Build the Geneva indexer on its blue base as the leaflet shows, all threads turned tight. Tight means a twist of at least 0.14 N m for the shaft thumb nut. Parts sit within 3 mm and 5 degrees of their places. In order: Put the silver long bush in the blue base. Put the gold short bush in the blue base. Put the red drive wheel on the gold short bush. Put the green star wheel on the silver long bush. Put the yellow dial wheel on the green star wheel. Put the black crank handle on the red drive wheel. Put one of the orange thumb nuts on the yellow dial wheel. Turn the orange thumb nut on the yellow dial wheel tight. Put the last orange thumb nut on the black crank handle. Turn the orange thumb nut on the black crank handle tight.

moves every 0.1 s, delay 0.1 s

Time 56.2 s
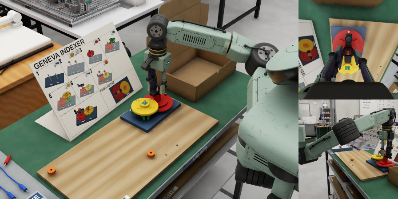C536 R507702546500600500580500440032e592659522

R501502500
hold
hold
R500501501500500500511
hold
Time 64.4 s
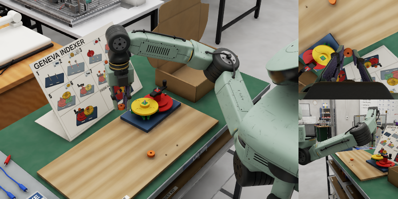C536 R477695514500600500408500460024e560666525

R529493528500464499500e529496502
R532494531500466500500e530501503
R531501529500475500500e532500501
R526510525500485500500e529500500
R515513514500493499500e518502500
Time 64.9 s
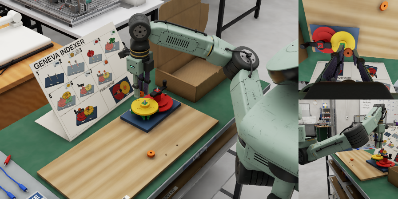C536 R493694529500600500445500417024e576665526

R506514506
R500509501
hold
hold
R500500500
hold
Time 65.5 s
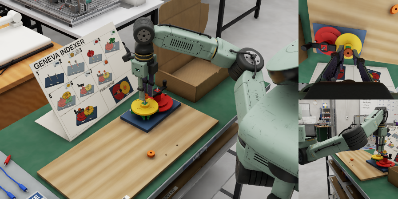C536 R496698531501600500448500415024e581667527

hold
R500502500
R499504500
R499506500
R500507500
R500507500
R500506500500500501500
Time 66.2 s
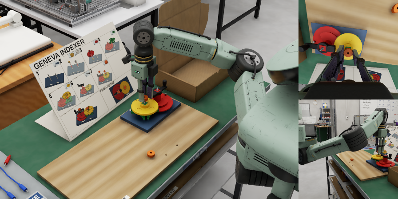C536 R496701531501600500448500415024e581668527

hold
R500501500
hold
hold
R500501500500522500500e502492497
R500501500500545500500
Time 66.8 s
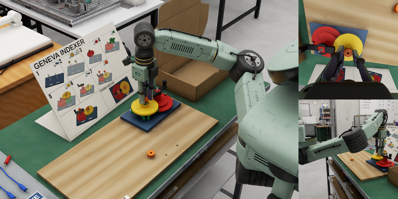C536 R496702531500600500448500415024e582669527

R500501501500554500500e504484494
R500501501500553500500
R500501500500554500500e504482492
R500501500500553500500
R500501500500553500500e501496498
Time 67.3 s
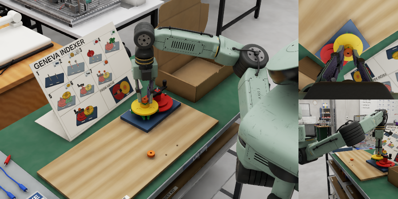C536 R496702531500600500400500502024e584659523

R500501500500554500500
R500501500500554500500e500502501
R500501500500554500500
R500501500500553500500e500503501
R500501500500554500500
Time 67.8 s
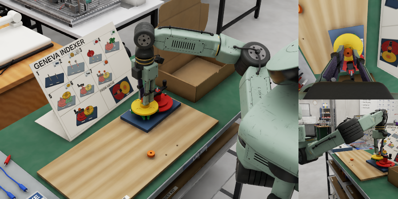C536 R496702531500600500440500580024e584659523

R500501500500553500500e500504502
R500501500500553500500
R500501500500553500500e500501500
R500501500500555500500
R500501500500554500500e500502501
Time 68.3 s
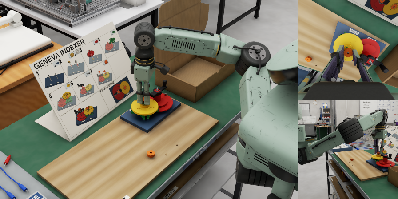C536 R496702531500600500545500589024e584659523

R500501500500555500500
R500501500500555500500e500503502
R500501500500553500500
R500501500500554500500e499503501
R499501500500553500500
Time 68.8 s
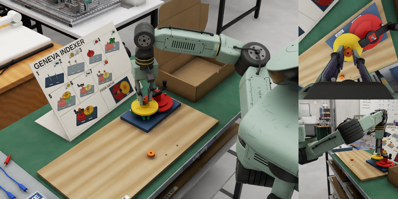C536 R496702531500600500598500518024e584659523

R499501500500553500500e500500500
R500501500500554500500e500499500
R500501500500555500500
R500501500500551500510e500498499
R500501500500532500506
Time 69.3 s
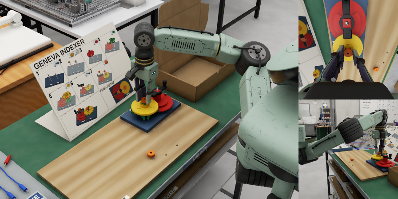C536 R496702531500600500568500427024e584658523

R500501500500512500500e499504502
hold
R499499500500496500500
R500499500500477500500
R500500500500456500500
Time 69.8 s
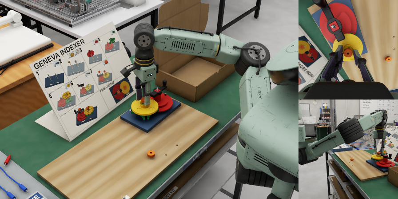C536 R496703531500600500546500411030e584659523

R500501500500447500500e496516507
R500500501500446500500
R500499501500446500500
R500500500500445500500e498505502
R500500500501446500500e501497499
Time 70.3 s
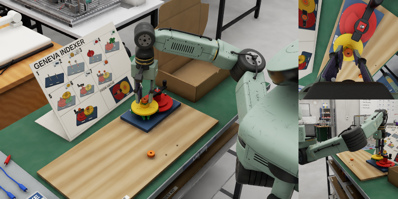C536 R496702531500600500599500484030e582669527

R501499500501445499500e500499500
R500500500500446499500e500497499
R500501500500445500500
R501500500500445500500e500503501
R500500500500445500500e500497499
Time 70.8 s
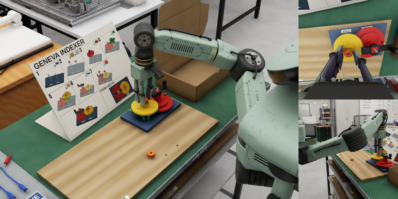C536 R496702531500600500565500576030e582669527

R500500500500446500500e500497499
R500500500500446500500e500497499
R500500500500445500500e499502501
R500500500500446500500e500497499
R500500500500446500500e499500500
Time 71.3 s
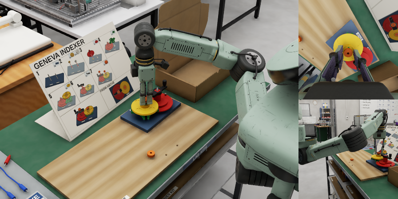C536 R496702531500600500468500595030e582668527

R500499500501446500500e500500500
R500501500500446500500e500499500
R500500500500446500500e500503501
R500500500500446500500e500500500
R500500500500444500500e499501500
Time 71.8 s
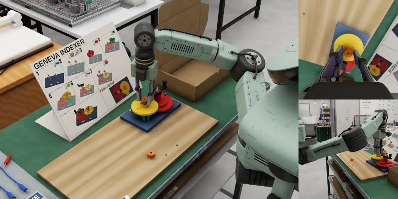C536 R496702531500600500402500522030e582668527

R500500500500444500500e500498499
R500500500500445500500e500499500
R500500500500447500500e498505502
R500500500500449500500
R500500500500467500500
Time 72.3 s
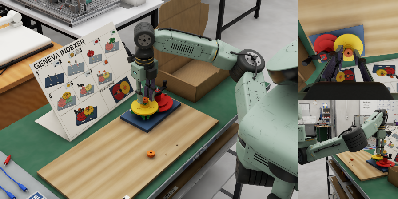C536 R496702531500600500431500428030e582669527

R500500500
hold
R500501500500500500487
hold
R500500500
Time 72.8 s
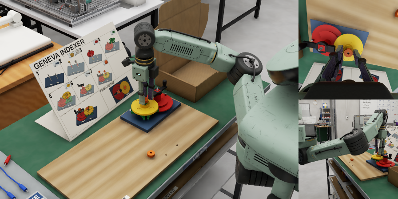C536 R496702531500600500455500411028e581672528

hold
hold
hold
R500500500500500500504
hold
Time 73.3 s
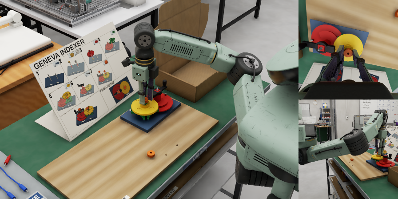C536 R496703531500600500455500411024e581672528

hold
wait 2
R500500500500523500500e503490497
R500500500500546500500
R500500500501555500500e505483494
R500500500500555500500e505482493
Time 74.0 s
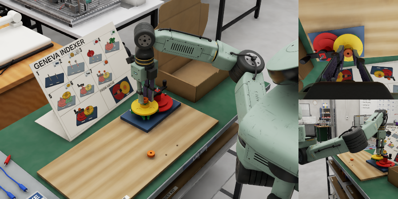C536 R496703531500600500415500447024e582667527

R500500500500554500500
R500500500500554500500e503482492
R500500500500555500500
R500500500500555500500e501493497
R500500500500554500500
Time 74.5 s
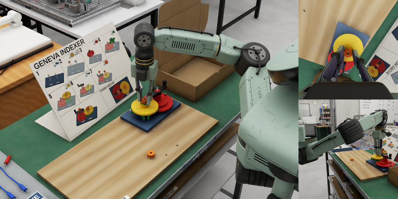C536 R496703531500600500406500535024e584660523

R500500500500555500500e499502501
R500500500500554500500
R500500500500555500500e500502501
R500500500500556500500
R500500500500554500500e500502501
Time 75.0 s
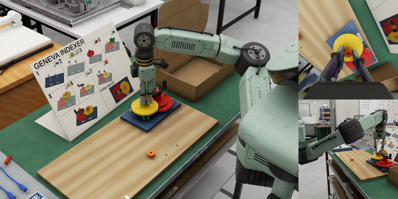C536 R496703531500600500483500598024e584660523

R500500500500554500500
R500500500500555500500e500503501
R500500500500554500500
R500500500500554500500e499500500
R500500500500554500500
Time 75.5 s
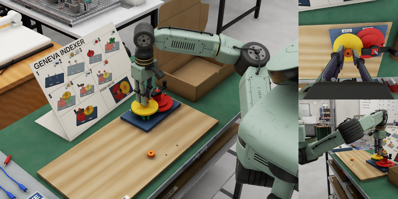C536 R496703531500600500582500557024e584660523

R500500500500554500500e501501500
R500500500501554500500e500502501
R500500500501555500500e500502501
R500500500500555500500e500499500
R500500500500555500500e500501500
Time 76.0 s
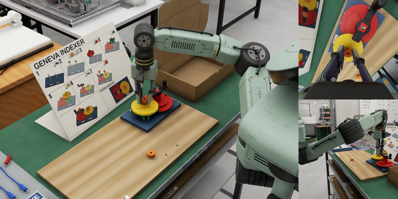C536 R496703531500600500595500469024e584660523

R500500500500554500500e500500500
R500500500500550500510
R500500500501532500506
R500500500501512500500
R500500500
